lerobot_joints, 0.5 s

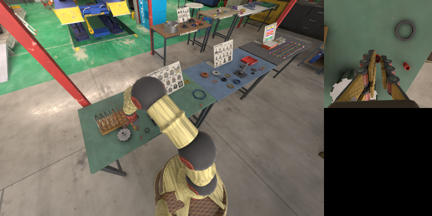R joints -30 22 33 94 -1 30 80, 502 272 61, 0 -1 -100, -76 -65 0, 9. Torso joints 305. Base. Camera 49 177 926, 57 -16 -81, -27 -96 0
{"j1.pos": -30.1, "j2.pos": 22.3, "j3.pos": 32.9, "j4.pos": 94.3, "j5.pos": -0.7, "j6.pos": 30.2, "j7.pos": 80.4, "grip.pos": 7, "t1.pos": 304.9, "forward.pos": 0.0, "left.pos": 0.0, "turn_left.pos": 0.0}

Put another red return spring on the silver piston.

{"j1.pos": -21.8, "j2.pos": 26.3, "j3.pos": 26.7, "j4.pos": 84.9, "j5.pos": 0.0, "j6.pos": 42.0, "j7.pos": 70.5, "grip.pos": 0, "t1.pos": 305.0, "forward.pos": 0.0, "left.pos": 0.0, "turn_left.pos": 0.0}
